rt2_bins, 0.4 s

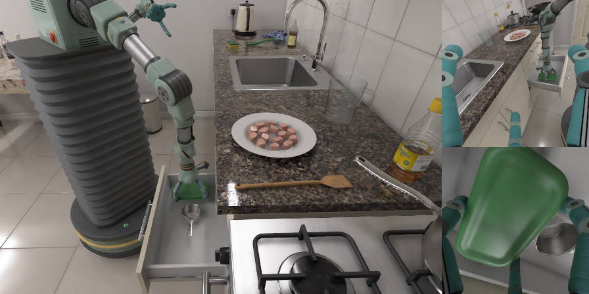R 134 -504 548, 1 -2 -100, -68 -73 1, 124, tips 0 -73 147, 59 33 148, -60 34 147. L 478 31 1153, -26 -95 -16, -95 21 24, 142, tips 0 82 147, 71 -41 147, -71 -41 147. Camera -366 -1159 1377, 59 56 -58, 69 -73 0

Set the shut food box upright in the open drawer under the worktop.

0 128 128 120 128 128 128 60 128 128 128 129 128 127 127 126 128 128 128 128 128 128 128 0 128 128 128 128 128 128 128 128 128
